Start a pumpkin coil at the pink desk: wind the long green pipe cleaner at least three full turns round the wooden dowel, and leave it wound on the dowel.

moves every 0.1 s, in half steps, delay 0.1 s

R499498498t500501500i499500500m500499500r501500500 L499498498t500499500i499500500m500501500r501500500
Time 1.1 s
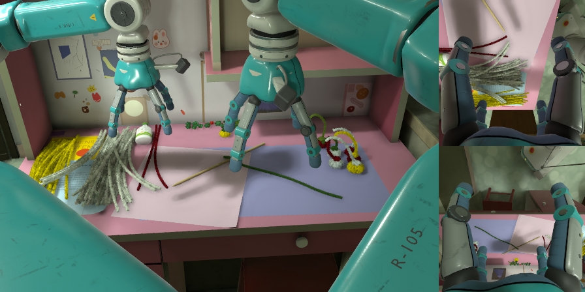C531 R520578381500600500424500565126t500427623i572500623m500572623r428500623e556536319 L462598440501600500576500435126t500573623i573500623m500427623r427500623e390557438

R504500495504504507500t500509500i491500500m500491500r509500500 L510498501500504500500t500491500i491500500m500509500r509500500
R513504491508510519500t500512500i488500500m500488500r512500500 L528498505500512500500t500488500i488500500m500512500r512500500
R523508483513516532500t500511500i489500500m500489500r511500500 L550500512503522501500t500489500i489500500m500511500r511500500
R530512479517522543500t500508499i490500499m500490499r510500499 L564500517503528501500t500492500i489500500m500511500r511500500
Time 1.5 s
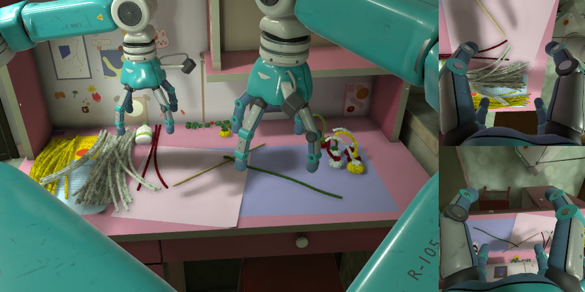C531 R521579379490599504428490569112t500437624i563500624m500563624r437500624e559538316 L466598441501600500572500430113t500563623i563500624m500437624r437500624e393557439

R533514477518526549500t500506500i489500500m500489500r510500500 L571504521503530501500t500494500i489500500m500511500r511500500
R533514477518526549500t500505500i489500500m500489500r511500500e566554416 L572508524503532501500t500495500i489500500m500511500r511500500
R533514477520524549500t500505500i488500500m500488500r512500500e555552413 L567514527504532503500t500495500i489500500m500511500r511500500
R533514477520524549500t500507500i489500500m500489500r511500500 L565518531503532501500t500494500i489500500m500511500r511500500
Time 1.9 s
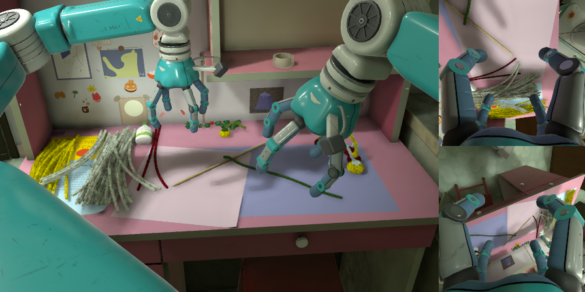C531 R528582375458588522452458577092t500445623i550500623m500550623r449500623e574549301 L482600447500600502554502416092t500555624i551500623m500449623r449500623e409559440

R533516477518526549500t500508500i489500500m500489500r511500500 L561524533503532501500t500492500i489500500m500511500r511500500
R530518477518526549500t500508500i488500500m500488500r512500500 L556530536503532501500t500491500i488500500m500512500r512500500
R529518477520526549500t500508500i488500500m500488500r512500500 L549538539503532501500t500491500i488500500m500512500r512500500
R529516477520524549500t500509500i488500500m500488500r512500500 L541544541503532501500t500492500i488500500m500512500r512500500
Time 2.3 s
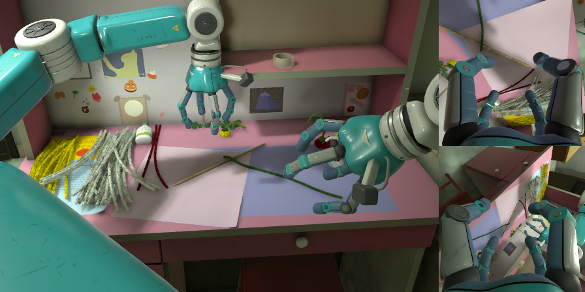C531 R535586371436564544487436575070t500454623i537500624m500537624r462500624e583562281 L495606454499600504532504405070t500546624i538500624m500462624r462500624e423563438

R531516478520524549500t500512500i487500500m500487500r513500500 L530550543503532501500t500489500i487500500m500513500r513500500
R531516478520526549500t500512500i494500500m500494500r508500500 L523554542504532500500t500488500i487500500m500513500r513500500
R527516478518524545500t500512500i494500500m500494500r506500500 L514554538504530500500t500487499i489500499m500511499r511500499
R524514482515520540500t500513500i496500500m500496500r504500500 L508548532503526501500t500487499i493500499m500507499r507500499
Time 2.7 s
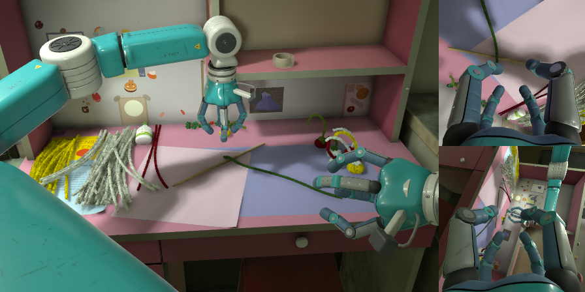C531 R541589367430531564526428564045t500468623i526500624m500526624r475500624e585575263 L502618464499600506508506401043t500533624i524500624m500476624r476500624e433570436

R521514484514518538500t500505498i490500497m500490497r510500497 L504546528503524501500t500487500i496500500m500504500r504500500
R519514485513518536500t500502500i498500500m500498500r502500500 L502548524502518499500t500495498i491500496m500510496r509500496
R518514483515518535500t500505499i494500498m500494498r506500498 L498548522500510500500t500499500i499500500m500501500r501500500
R517510486512516530500t500512496i486500494m500486494r513500494 L498538517500504500500t500497499i496500498m500504498r504500498
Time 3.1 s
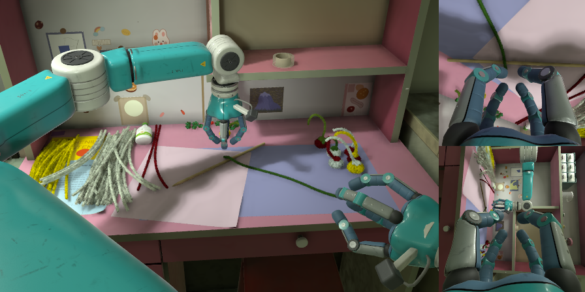C531 R546592364435505576554433551031t500475623i520500623m500520623r481500623e583590253 L502630470499600507493507401023t500521622i516500622m500485622r484500622e437576435

R514506488508512523500t500501500i501500500m500501500r499500500e478572480 L500526512t500488496i488500494m500512494r512500494
R505502493504506511500t500498501i506500502m500506502r494500502e486544492 L498512505t500497500i502500501m500498501r498500501
R501500497502502504500e495518498 Lt500497499i495500498m500505498r505500498
Lt500504503i508500504m500492504r492500504
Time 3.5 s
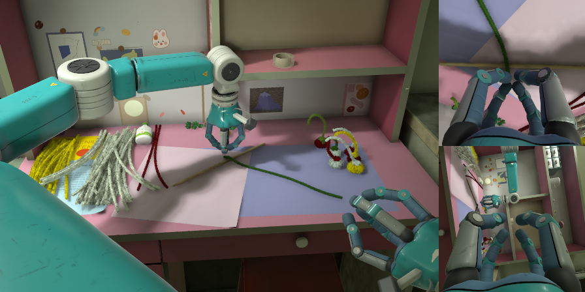C531 R549594362441492580567439543026t500479622i518500622m500518622r482500622e579605248 L502635472499600508492507401012t500515621i511500620m500489620r489500620e438580434

R499498498
L499498498
hold
hold
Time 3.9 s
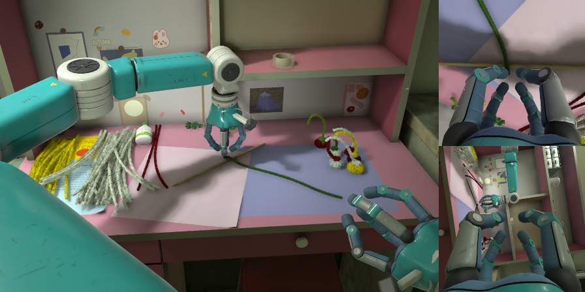C531 R549594362441492580567439543030t500478623i522500623m500522623r479500623e579606248 L502635472499600508492508401021t500518623i517500623m500484623r483500623e438580435

R497496499 L499494498m500499500
R496494497
R496494497 L499494498
hold
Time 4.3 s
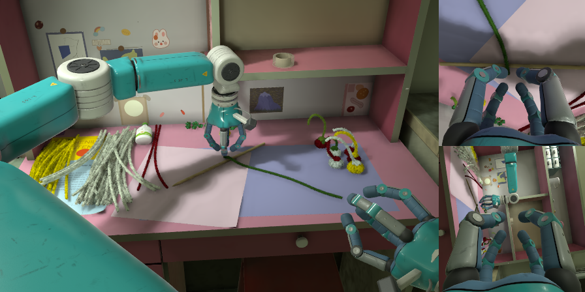C531 R549593362441492580566439543030t500478623i522500623m500522623r479500623e579606248 L502635472499600508492508401022t500518623i517500623m500483623r483500623e438580435

hold
hold
L502506499
L510524501
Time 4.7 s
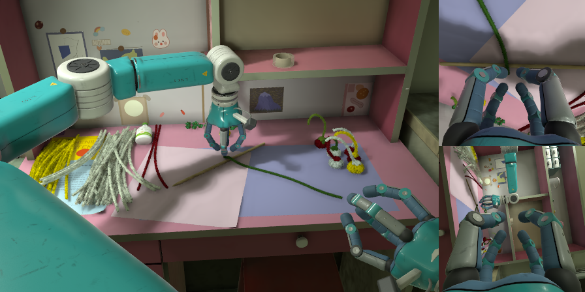C531 R549593362441492580567439543030t500478623i522500623m500522623r479500623e579606248 L503635472500600508492508401022t500518623i517500623m500483623r483500623e438580435

L513536502
L507532501
L500522500
L497512499
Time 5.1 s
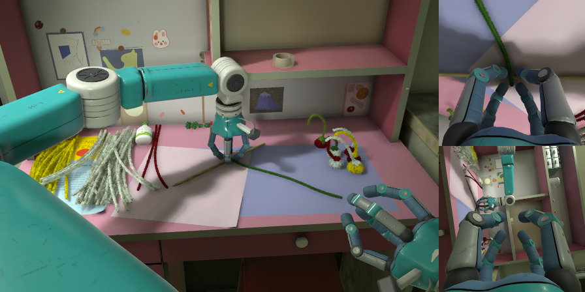C531 R549593362441492580566439543030t500478623i522500623m500522623r479500623e579606248 L504642473499600508492508401022t500518623i517500623m500483623r483500623e442584433

L500510500
L498510501
hold
Lt500502501
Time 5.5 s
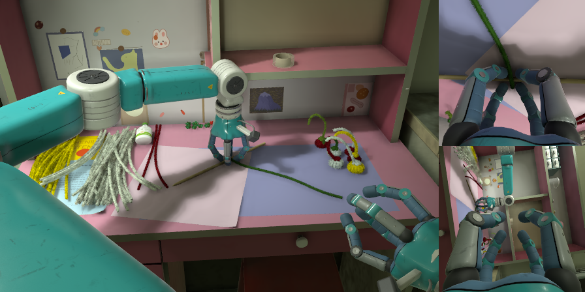C531 R548593362441492580566439543030t500478623i522500623m500522623r479500623e579606248 L505643473500600508492507401021t500516622i517500623m500483623r483500623e442584432

L498510501
Lt500503501i501500500
hold
Lt500503502
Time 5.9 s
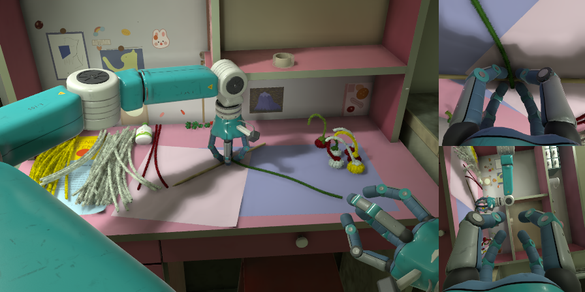C531 R548593362441492580566439543030t500478623i522500623m500522623r479500623e579606248 L505643473500600507492507401021t500516622i517500623m500483623r483500623e442584432

hold
Lt500498501i496500500m500505500r505500500
Lt500497501
Lt500502501m500505500r505500500
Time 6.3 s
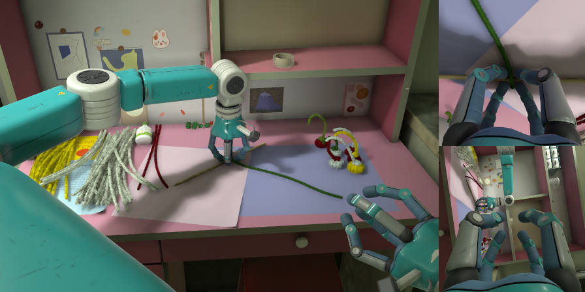C531 R548593362441492580566439543030t500478623i522500623m500522623r479500623e579606248 L505643473500600507492507401018t500516622i516500623m500484623r484500623e442584432

Li496500500m500505500r506500500
Li496500500m500505500r502500499
L498508501i496500501m500505500
Li495500500m500506499
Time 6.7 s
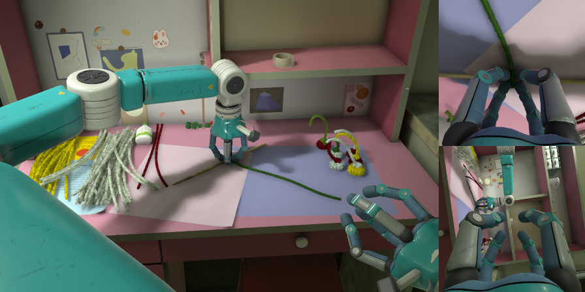C531 R548593362441492580566439543030t500478623i522500623m500522623r479500623e579606248 L504643473499600508492508401014t500516622i512500623m500489624r486500624e442584432

Lt500497499i494500497m500507496r508500497
L498510501t500495498i492500495m500510494r511500495
hold
hold
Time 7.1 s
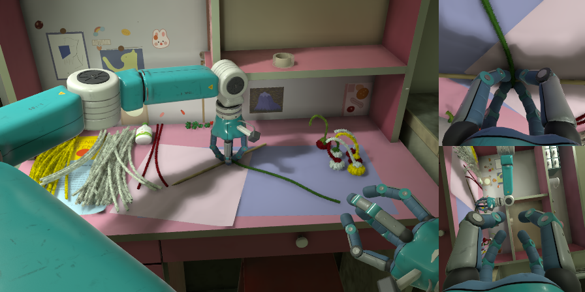C531 R548593362441492580566439543030t500478623i522500623m500522623r479500623e579606248 L505643473500600508492508401011t500515622i510500622m500491623r487500623e442584432

hold
hold
L496510502
hold
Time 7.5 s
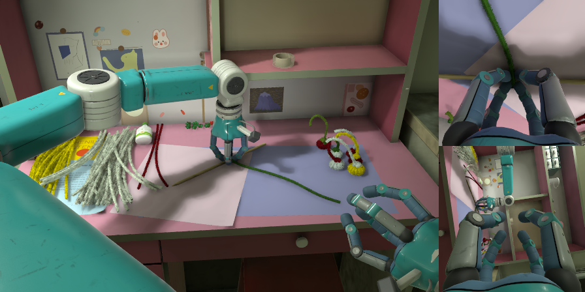C531 R548593362441492580566439543030t500478623i522500623m500522623r479500623e579606248 L505643473500600508492508401010t500514622i510500622m500491623r488500623e442584432

hold
hold
hold
L496502502
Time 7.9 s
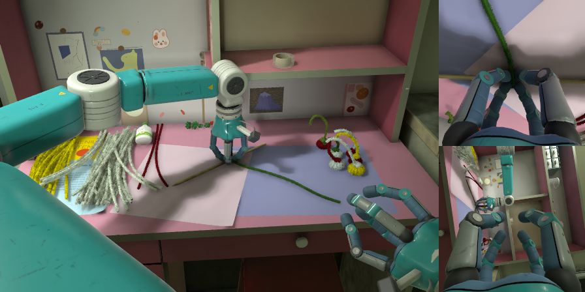C531 R548593362441492580566439543030t500478623i522500623m500522623r479500623e579606248 L505643473500600508492507401010t500514622i510500622m500491623r488500623e442584432

L496496502
hold
hold
L499496498
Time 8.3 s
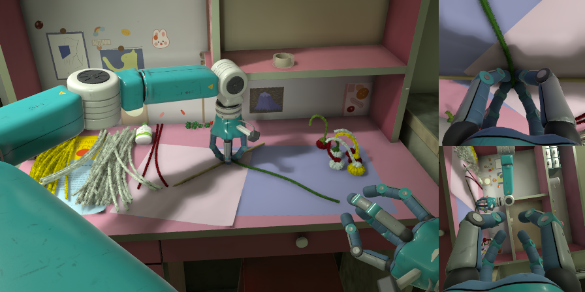C531 R549593362441492580567439543030t500478623i522500623m500522623r479500623e579606248 L504643473499600508492507401010t500514622i510500622m500491623r488500623e442584432

hold
hold
hold
hold
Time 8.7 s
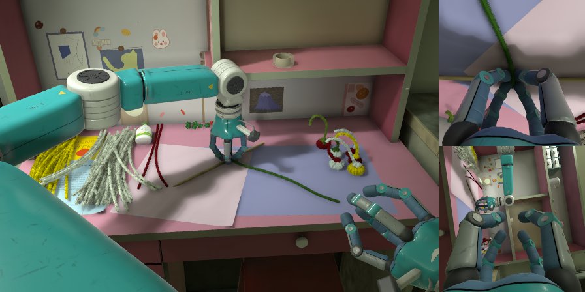C531 R549593362441492580566439543030t500478623i522500623m500522623r479500623e579606248 L504643473499600508492508401010t500514622i510500622m500491623r488500623e442584432

hold
hold
hold
hold
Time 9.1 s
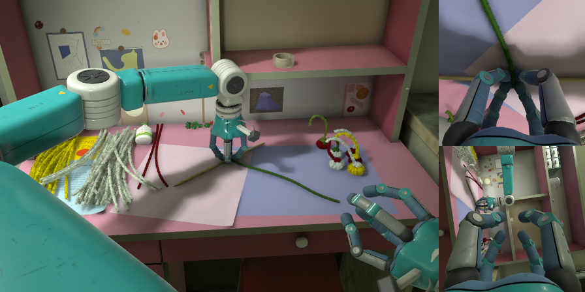C531 R549593362441492580566439543030t500478623i522500623m500522623r479500623e579606248 L505643473499600508492508401010t500514622i510500622m500491623r488500623e442584432

Lt500488499i493500500m500509497r510500497
Lm500510496
Lt500488497
Lt500482492i490500497m500513493r512500495
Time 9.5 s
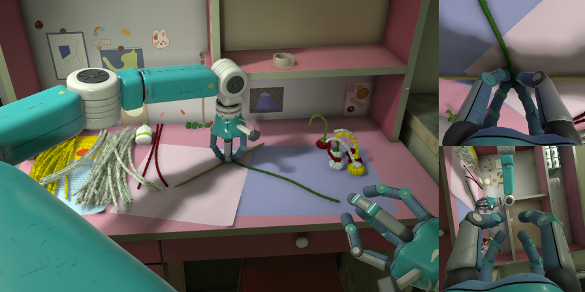C531 R549593362441492580566439543030t500478623i522500623m500522623r479500623e579606248 L505642473500600508492508401007t500511624i510500625m500491624r488500624e442584432

Lt500480489i490500496m500514492
Lt500481490
hold
hold
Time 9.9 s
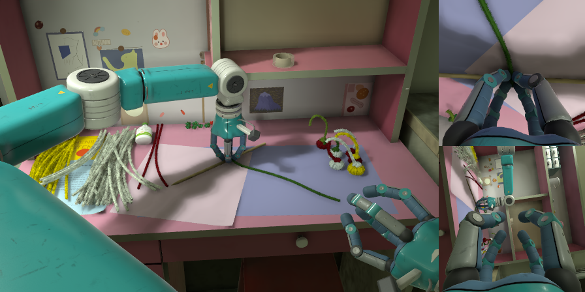C531 R549593362441492580567439543030t500478623i522500623m500522623r479500623e579606248 L505642473500600508492508401004t500508624i509500625m500491624r488500624e442584432

hold
L497500499
L497498499
L499494498
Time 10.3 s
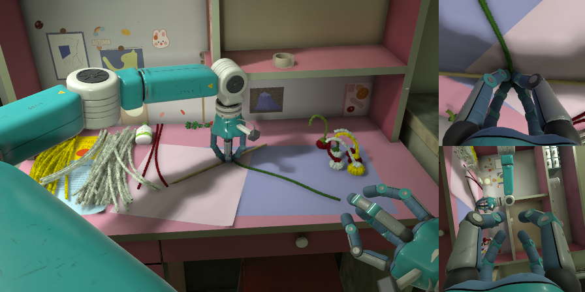C531 R549593362441492580567439543030t500478623i522500623m500522623r479500623e579606248 L505642473500600508492508401004t500507624i509500625m500491624r488500624e442584433

L499492498
L499490498
L499488498t500483490
hold
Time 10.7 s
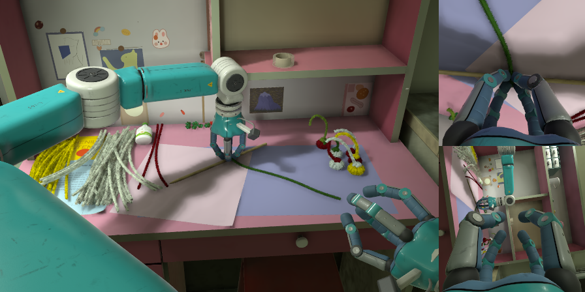C531 R549593362441492580567439543030t500478623i522500623m500522623r479500623e579606248 L504641473499600508492508401003t500507624i509500625m500491624r488500624e442583433

hold
hold
L502496495
L504498491
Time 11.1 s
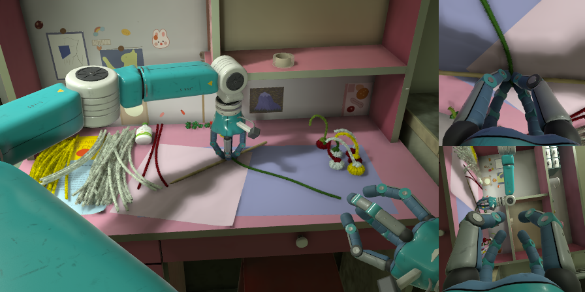C531 R549593362441492580566439543030t500478623i522500623m500522623r479500623e579606248 L505640473499600508492508401002t500506624i509500625m500491624r488500624e442583433

L508498489
L506500490
L503500494
L501500497
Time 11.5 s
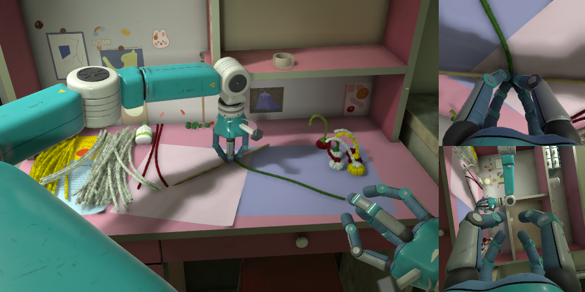C531 R549593362441492580567439543030t500478623i522500623m500522623r479500623e579606248 L506641471499600508492508401002t500506624i509500625m500491624r488500624e442583432

L501500497
hold
hold
hold
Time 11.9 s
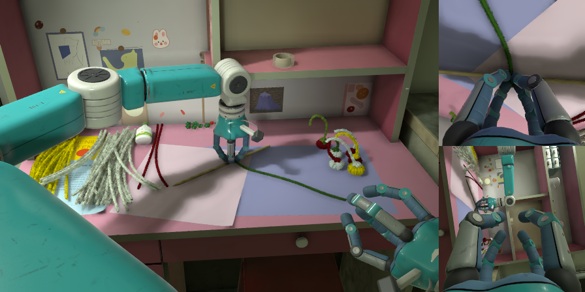C531 R549593362441492580566439543030t500478623i522500623m500522623r479500623e579606248 L506641471499600508492508401002t500506624i509500625m500491624r488500624e443583432

Lt500508499i506500498m500494499r497500499
Lt500515498i511500497m500489498r492500498
Lt500517498i512500496m500487498r491500498
Lt500513499i510500498m500489499r491500499
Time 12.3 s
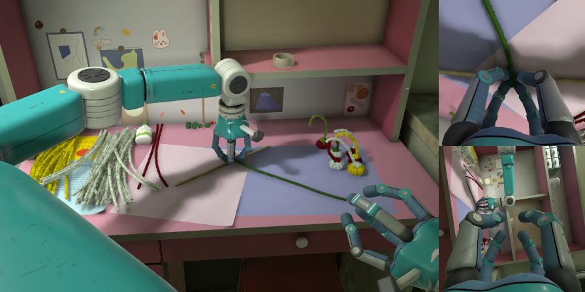C531 R549593362441492580566439543030t500478623i522500623m500522623r479500623e579606248 L506641471499600508492508401016t500515622i515500622m500486622r485500622e443583432

Lt500502501i503500501m500497501r497500501
Lt500497501i499500502m500501501r500500501
Lt500495501m500503501r502500501
hold
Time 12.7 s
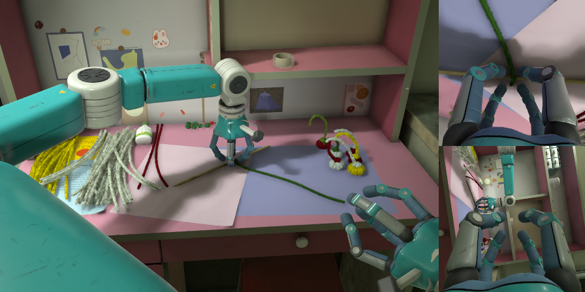C531 R549593362441492580566439543030t500478623i522500623m500522623r479500623e579606248 L506641471499600508492508401027t500520623i520500623m500480623r480500623e443583432

hold
hold
hold
hold
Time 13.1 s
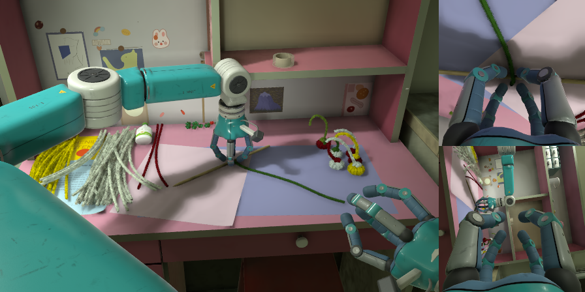C531 R549593362441492580566439543030t500478623i522500623m500522623r479500623e579606248 L506641471499600508492508401023t500518623i518500623m500482623r481500623e443583432

hold
L499494498
L499492498497502499500
L498492501493500499500
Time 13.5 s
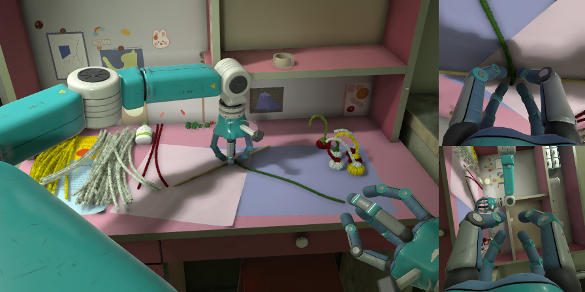C531 R549593362441492580566439543030t500478623i522500623m500522623r479500623e579606248 L506641471499600507492507401023t500518623i518500623m500482623r482500623e443583432

L498492501493500499500
hold
hold
hold
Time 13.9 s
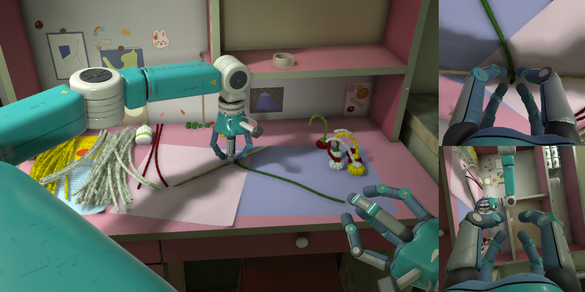C531 R549593362441492580566439543030t500478623i522500623m500522623r479500623e579606248 L506640471500600504491504400023t500518623i518500623m500482623r482500623e444583431

L499504498498506501500
L496508497496510500500
L498508496497508499500
L500504496
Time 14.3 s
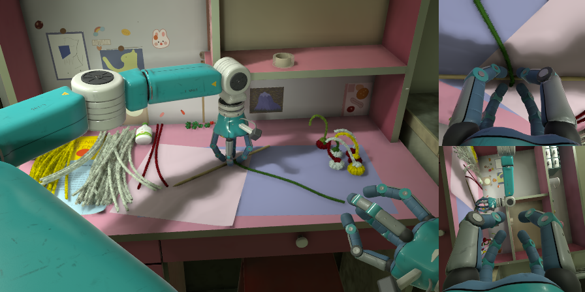C531 R549593362441492580567439543030t500478623i522500623m500522623r479500623e579606248 L506642470500600502487502401023t500518623i518500623m500482623r482500623e445584431

L504500491498500501500
L508498489497500499500
L509496488497500499500
L505496488
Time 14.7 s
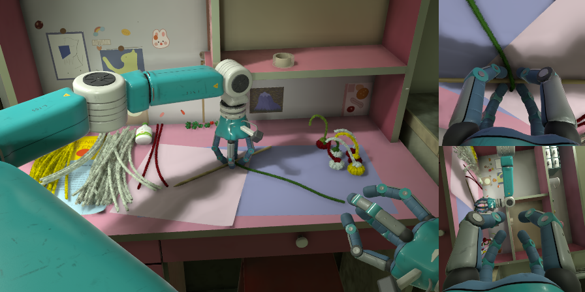C531 R549593362441492580566439543030t500478623i522500623m500522623r479500623e579606248 L508642469500600500486500401023t500518623i518500623m500482623r482500623e446585430

L502496492
hold
L496498502
L496498505
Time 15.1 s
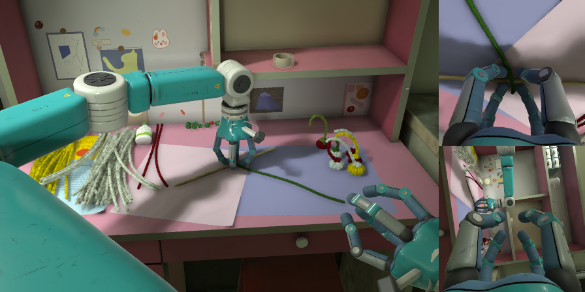C531 R549593362441492580566439543030t500478623i522500623m500522623r479500623e579606248 L508642468500600500486500401023t500518623i518500623m500482623r482500623e446585430

hold
L498496501
hold
hold
L499498498
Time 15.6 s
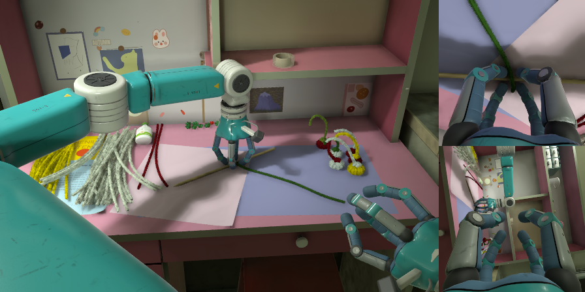C531 R549593362441492580566439543030t500478623i522500623m500522623r479500623e579606248 L508642469500600500486500401023t500518623i518500623m500482623r482500623e446585430

L499502498
L499506498
L497508499
L497510499
hold
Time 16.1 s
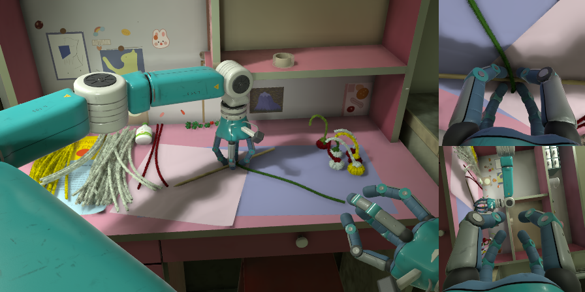C531 R548593362441492580566439543030t500478623i522500623m500522623r479500623e579606248 L508643468500600500486500401023t500518623i518500623m500482623r481500623e446585430

Lm500500501
hold
Li500500501
Lt500497501i497500501m500503501r504500501
Lt500496500i496500500m500504500r504500500
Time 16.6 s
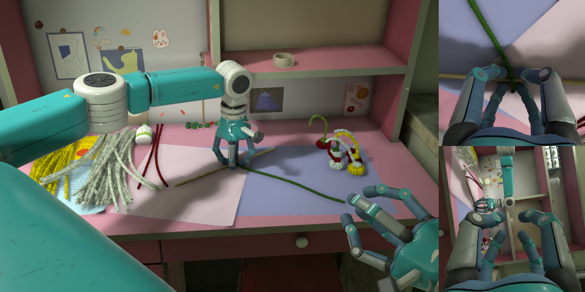C531 R548593362441492580566439543030t500478623i522500623m500522623r479500623e579606248 L508643468500600500486500401023t500518623i518500623m500482623r481500623e446585430

Lt500495500i495500500m500505500r505500500
Lt500494499i494500499m500506499r501500499
Lt500495500i498500499m500502499
L497510499t500495500m500501499
